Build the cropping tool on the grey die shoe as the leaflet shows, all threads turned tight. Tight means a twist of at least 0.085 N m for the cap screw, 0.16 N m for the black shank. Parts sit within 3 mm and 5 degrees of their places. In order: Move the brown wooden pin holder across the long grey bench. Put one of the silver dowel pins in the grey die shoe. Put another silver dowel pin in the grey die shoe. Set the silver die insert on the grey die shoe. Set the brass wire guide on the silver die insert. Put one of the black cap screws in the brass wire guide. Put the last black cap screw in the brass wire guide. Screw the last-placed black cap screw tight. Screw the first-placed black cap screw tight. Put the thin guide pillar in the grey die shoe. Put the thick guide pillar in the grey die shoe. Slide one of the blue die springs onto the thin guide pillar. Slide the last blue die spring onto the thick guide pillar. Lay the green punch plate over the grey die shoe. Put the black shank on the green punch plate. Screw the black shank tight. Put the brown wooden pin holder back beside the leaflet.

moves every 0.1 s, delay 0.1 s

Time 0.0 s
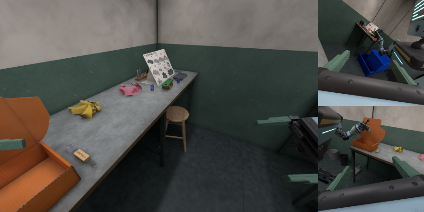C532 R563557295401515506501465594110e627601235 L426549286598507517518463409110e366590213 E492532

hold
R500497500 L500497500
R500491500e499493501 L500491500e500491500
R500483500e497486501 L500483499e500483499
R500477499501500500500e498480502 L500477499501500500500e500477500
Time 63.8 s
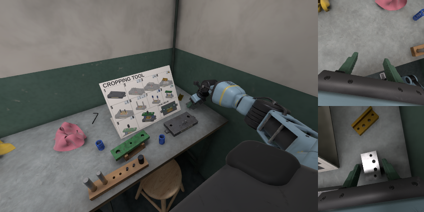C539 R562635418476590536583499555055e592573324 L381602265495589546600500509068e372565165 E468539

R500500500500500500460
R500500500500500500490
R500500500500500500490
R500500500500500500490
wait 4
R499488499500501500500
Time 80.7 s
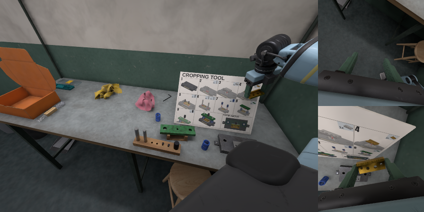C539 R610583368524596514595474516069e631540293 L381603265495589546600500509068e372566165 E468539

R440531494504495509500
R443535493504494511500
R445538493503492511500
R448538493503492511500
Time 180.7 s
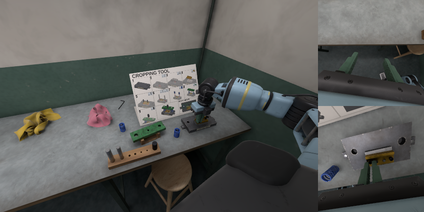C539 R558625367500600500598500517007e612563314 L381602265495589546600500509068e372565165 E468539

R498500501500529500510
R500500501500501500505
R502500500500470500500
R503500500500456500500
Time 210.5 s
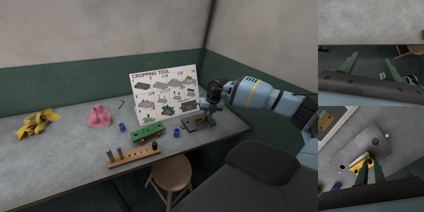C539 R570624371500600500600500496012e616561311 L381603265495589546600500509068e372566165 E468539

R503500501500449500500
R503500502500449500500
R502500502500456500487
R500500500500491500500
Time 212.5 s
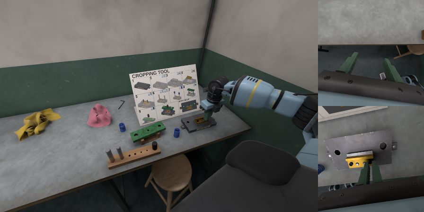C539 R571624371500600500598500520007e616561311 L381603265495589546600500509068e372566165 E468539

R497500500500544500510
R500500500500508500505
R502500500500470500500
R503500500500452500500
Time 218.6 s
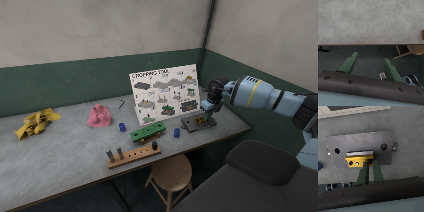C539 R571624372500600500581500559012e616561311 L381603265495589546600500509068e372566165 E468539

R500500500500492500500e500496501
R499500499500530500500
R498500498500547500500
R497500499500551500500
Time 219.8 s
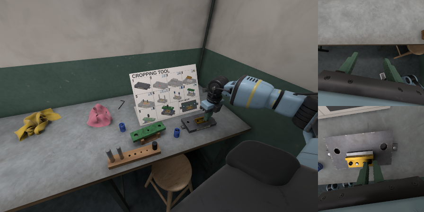C539 R571624372500600500581500559012e616560311 L381603265495589546600500509068e372566165 E468539

R500500500500491500500
R498500499500529500500
R497500498500548500500
R497500499500552500500e500498500
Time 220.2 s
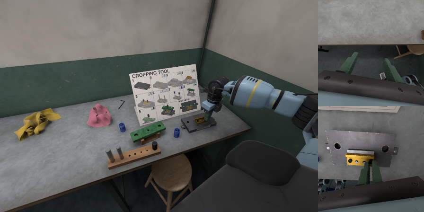C539 R571624371500600500588500547007e616561311 L381603265495589546600500509068e372566165 E468539

R497500499500551500500
R498500500500544500510
R500500500500508500505
R502500500500470500500
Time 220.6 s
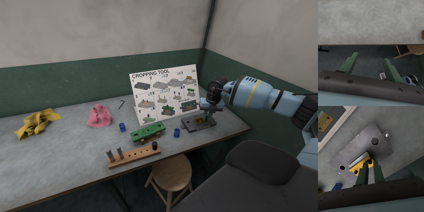C539 R570625371500600500599500484016e616561311 L381603265495589546600500509068e372566165 E468539

R503499501500452500500
R503500501500449500500
R503500501500449500500
R502500501500456500487
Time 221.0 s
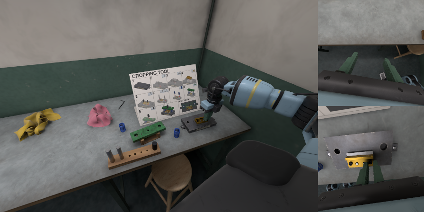C539 R571625372500600500586500551012e616560311 L381603265495589546600500509068e372566165 E468539

R500500501500491500500
R498500499500529500500
R497500499500548500500
R497500499500551500500e500499500
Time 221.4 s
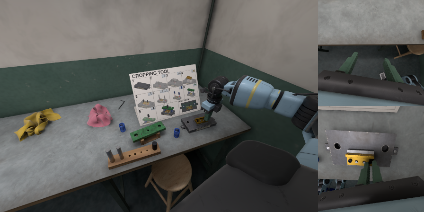C539 R571624372500600500588500547008e616561311 L381603265495589546600500509068e372566165 E468539

R497500500501551500500
R497500500501544500510
R499500501500509500505
R502500500499470500500
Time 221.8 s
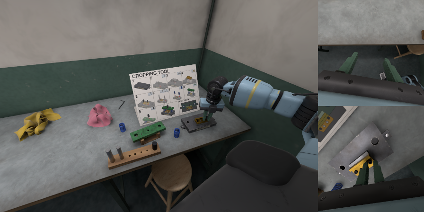C539 R570625372500600500599500489014e616561311 L381603265495589546600500509068e372566165 E468539

R503500500500452500500
R504500501500449500500
R503500501500449500500
R502500501500456500487
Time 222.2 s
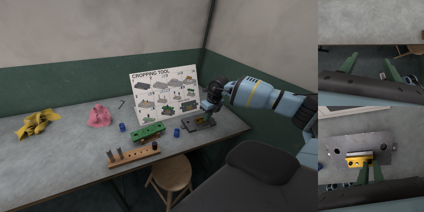C539 R571624372500600500581500559013e616561311 L381603265495589546600500509068e372566165 E468539

R500500500500492500500
R498500499500530500500e500497501
R497500499500547500500
R497500499500550500500
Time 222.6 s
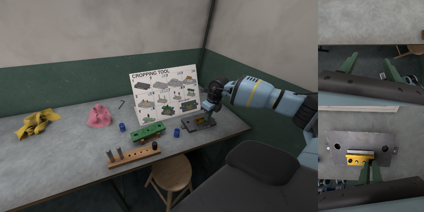C539 R571624371500600500592500538008e616560311 L381603265495589546600500509068e372566165 E468539

R497500500500551500500
R497500500500544500510
R500500500500509500504
R502500500500471500500
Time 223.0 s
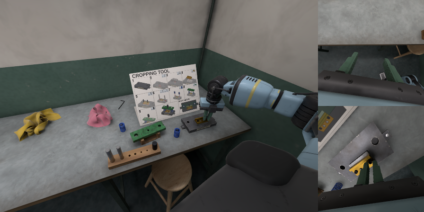C539 R570624371500600499599500484017e616560311 L381602265495589546600500509068e372565165 E468539

R503501501500452500500
R503501501500449500500
R503500501500448500500
R502499501500456500488
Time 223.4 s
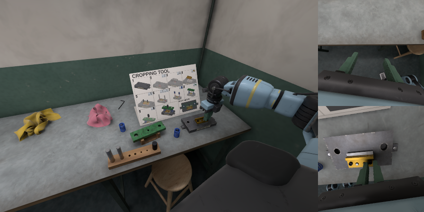C539 R571624371500600499586500551012e616560311 L381602265495589546600500509068e372565165 E468539

R500500500500492500500
R498500499500530500500
R497500499500547500500
R497500499500551500500e500498500
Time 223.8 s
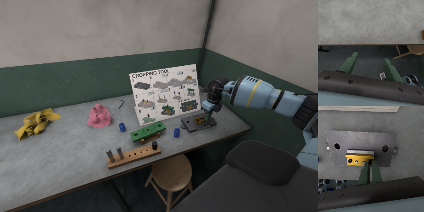C539 R571624371500600499592500538007e616561311 L381602265495589546600500509068e372565165 E468539

R497500500501551500500
R497500500501544500510
R500500500500509500505
R502500500500470500500
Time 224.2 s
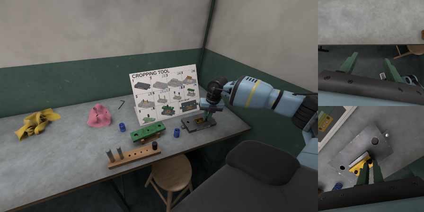C539 R570625371500600500599500484017e616560311 L381603265495589546600500509068e372566165 E468539

R503500501500452500500
R503500501500449500500
R503500501500449500500
R502500502500456500487
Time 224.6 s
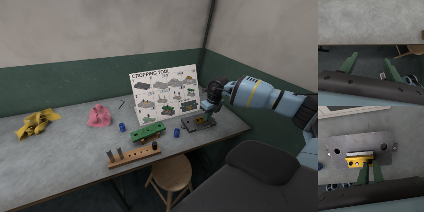C539 R571625372500600500586500551012e616560311 L381603265495589546600500509068e372566165 E468539

R500500501500492500500
R498500499500530500500
R497500498500548500500
R497500499500551500500
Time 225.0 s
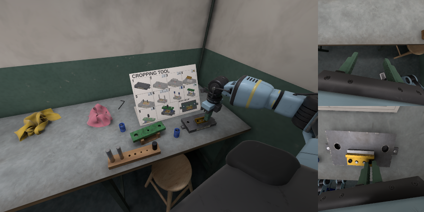C539 R571625372500600500588500547007e616561311 L381603265495589546600500509068e372566165 E468539

R497500499500551500500e499499501
R497500500500547500500
R498500500500529500500
R500500500500511500500
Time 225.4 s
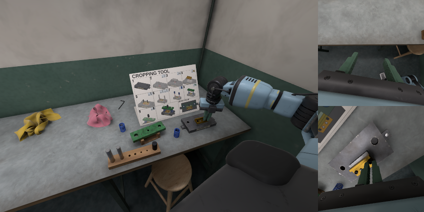C539 R570625371500600500597500476007e616561311 L381603265495589546600500509068e372566165 E468539

R500500500
hold
R500500500500496500510
R502500500500479500505
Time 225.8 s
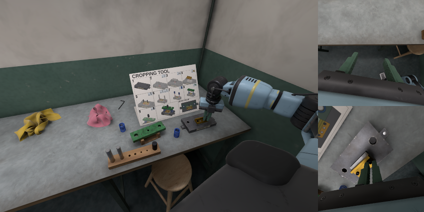C539 R570625371500600500597500475007e616561311 L381603265495589546600500509068e372566165 E468539

R503500500500460500500
R503500500500451500500
R503500501500449500500
R503500502500449500500
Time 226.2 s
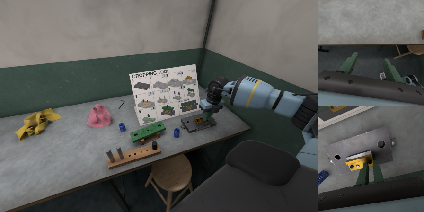C539 R571625372500600500591500542012e616561311 L381603265495589546600500509068e372566165 E468539

R502500502500456500487
R500500500500491500500
R499500499500530500500
R498500498500547500500e500497501
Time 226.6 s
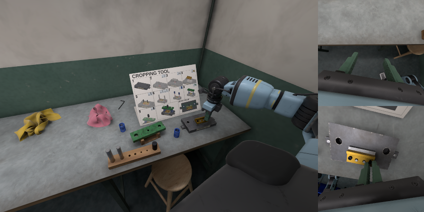C539 R571625372500600500583500555007e616561311 L381603265495589546600500509068e372566165 E468539

R497500499500551500500
R497500499500552500500
R497500500500544500510
R500500500500508500505
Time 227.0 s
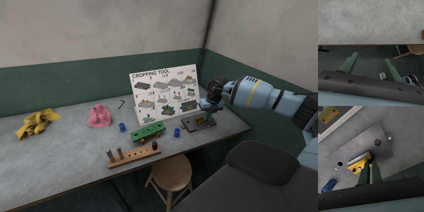C539 R570625371500600500599500486010e616560311 L381603265495589546600500509068e372566165 E468539

R502500500500470500500
R503500500500452500500
R503500501500449500500
R503500502500449500500
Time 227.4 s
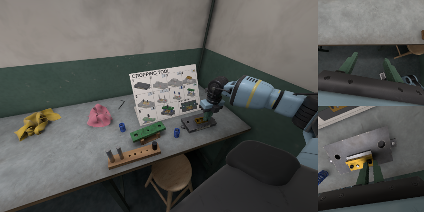C539 R571625371500600500594500533012e616560311 L381603265495589546600500509068e372566165 E468539

R502500502500456500487
R500500500500492500500
R499500499500530500500
R497500499500548500500
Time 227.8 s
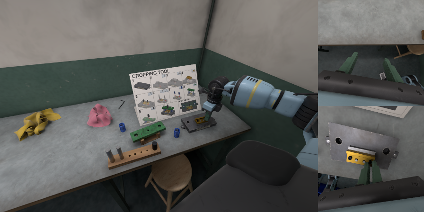C539 R571625372500600500578500562007e616560311 L381603265495589546600500509068e372566165 E468539

R497500499500551500500
R497500500500551500500e499498501
R498500500500543499510
R500500500500508500505
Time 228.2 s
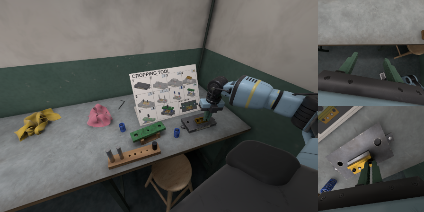C539 R570625371500600499600500493009e616561311 L381603265495589546600500509068e372566165 E468539

R502500500500470500500
R503500501500453500500
R503500501500450500500
R502500501500449500500
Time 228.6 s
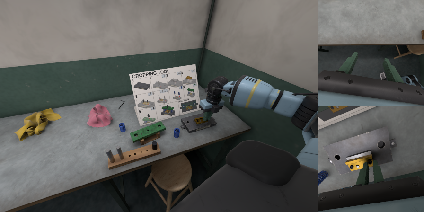C539 R571625372500600500594500534012e616561311 L381603265495589546600500509068e372566165 E468539

R502500501500456500487
R500500500500492500500
R499500499500530500500
R498500498500547500500
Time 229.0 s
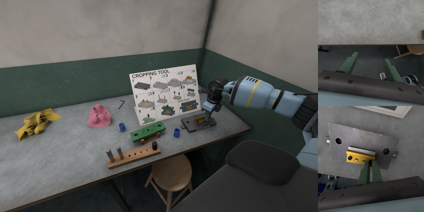C539 R571625372500600500583500555008e616561311 L381603265495589546600500509068e372566165 E468539

R497500499500551500500
R497500499500551500500
R497500500500544500510e499498502
R500500500500508500505
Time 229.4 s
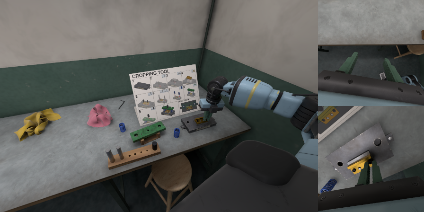C539 R570625371500600500599500486016e616561311 L381603265495589546600500509068e372566165 E468539

R502500500500470500500
R503500500500453500500
R503501501500449500500
R503500502500449500500
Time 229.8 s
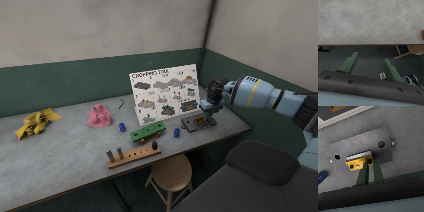C539 R571624371500600500591500542013e616560311 L381602265495589546600500509068e372565165 E468539

R502500502500456500487
R500500500500491500500
R499500499500529500500
R497500499500548500500
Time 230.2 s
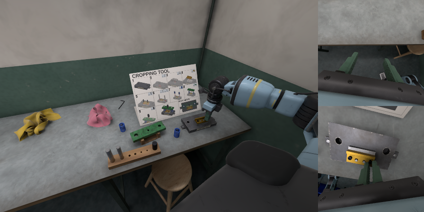C539 R572624372500600500578500563008e616560310 L381602265495589546600500509068e372565165 E468539

R497500499500551500500
R497500500500551500500
R497500500500544500510
R500500500500509500504
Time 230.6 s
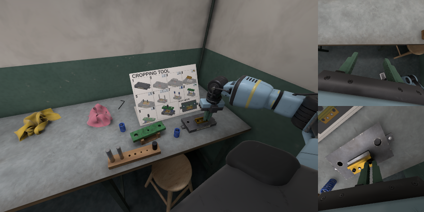C539 R570624371500600499599500486008e616561311 L381602265495589546600500509068e372565165 E468539

R502500500500470500500
R503500500500452500500e501495500
R503500501500449500500
R503500502500449500500
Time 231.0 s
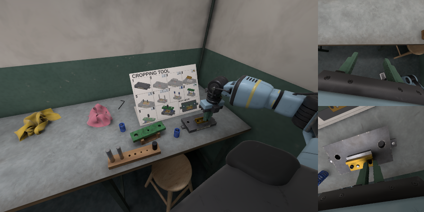C539 R571624372500600500591500542012e616560311 L381603265495589546600500509068e372566165 E468539

R502501502500456500488
R500500500500492500500
R499500499500530500500
R498500499500548500500
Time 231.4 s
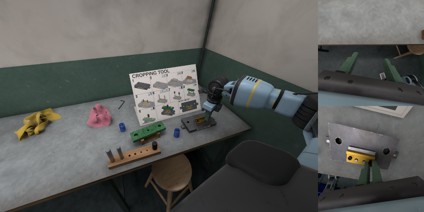C539 R571625372500600499583500555008e616560311 L381603265495589546600500509068e372566165 E468539

R497500499501551500500
R497500500501551500500
R497500500500547500500
R498500500500530500500
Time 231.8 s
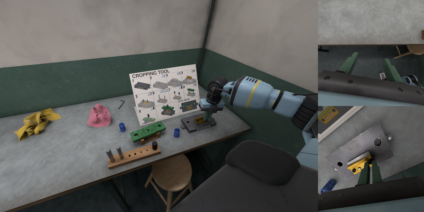C539 R570625371500600500600500492007e616561311 L381603265495589546600500509068e372566165 E468539

hold
hold
hold
R502500500500479500510
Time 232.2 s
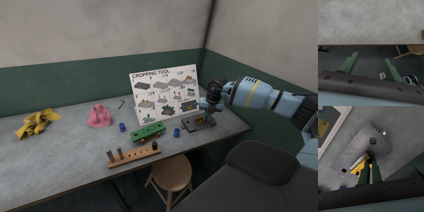C539 R570625371500600500597500475007e616561311 L381603265495589546600500509068e372566165 E468539

R503500501500459500505
R503500501500452500500
R502500501500451500500
R502500501499451500500e500495501
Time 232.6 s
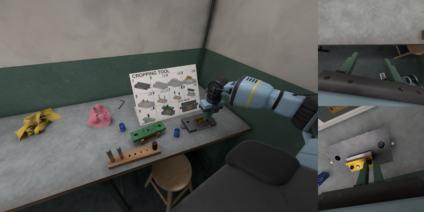C539 R571625372500600500595500531012e616561311 L381603265495589546600500509068e372566165 E468539

R502500501499457500487
R501500501500486500500
R499500500501518500500
R499500499501533500500
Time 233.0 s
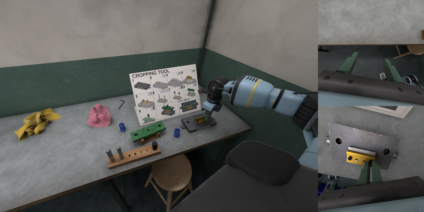C539 R571625372500600499576500564007e616560311 L381602265495589546600500509068e372566165 E468539

R498500499500535500500
R498500499500535500500
R498500500500535500500
R498500500500534500500
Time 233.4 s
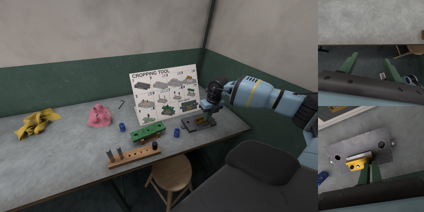C539 R571625371500600500599500517007e616560311 L381602265495589546600500509068e372565165 E468539

R499500500500529500510
R500500500500501500505
R502500500500470500500
R503500501500456500500
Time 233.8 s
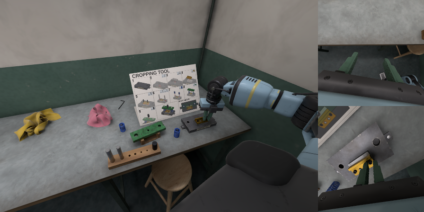C539 R571625371500600500600500508012e616560311 L381602265495589546600500509068e372566165 E468539

R503500501500453500500
R502500501500453500500
R502500501500459500487
R500500500500488500500
